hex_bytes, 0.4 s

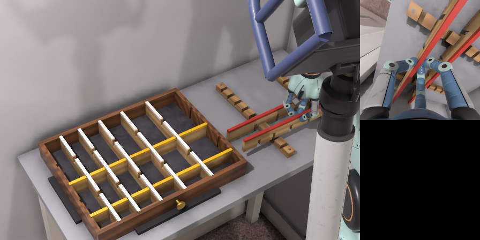R 361 1074 1158, 0 100 0, -54 0 84, 2, tips 0 -13 146, 6 4 144, -3 4 145. Base. Camera 1137, 2 69 72, 100 -3 0

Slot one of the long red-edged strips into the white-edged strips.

86780D5ED800800800CDD800800800800800800800800800800800800
